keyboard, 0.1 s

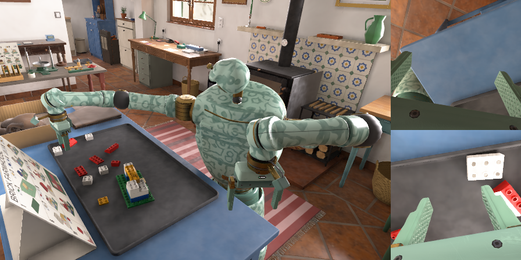R -550 599 976, 1 100 -1, -69 1 73, 65. L 171 481 516, -1 100 -1, -100 -1 -9, 110. Base. Camera 664, 2 46 89, 100 -4 0

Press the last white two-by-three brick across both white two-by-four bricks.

R> a9 f4 w7 e2
